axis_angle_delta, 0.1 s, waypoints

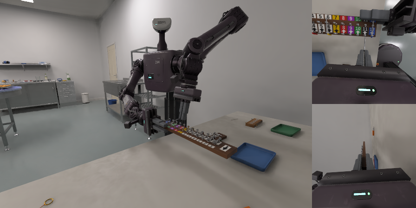R 467 383 84, 17 99 0, -5 1 -100, 12. L 364 396 104, 21 -4 -98, -20 -98 0, 2. Camera 849 722 295, -69 -69 -23, -70 71 -2

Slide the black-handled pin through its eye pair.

right position: 0.0 -0.1 0.0; rotation: 0.86 0.48 -0.15 0.7; gripper: 0.0
left position: 0.2 0.0 -0.1; rotation: -0.06 -1.00 -0.01 2.9; gripper: 0.4
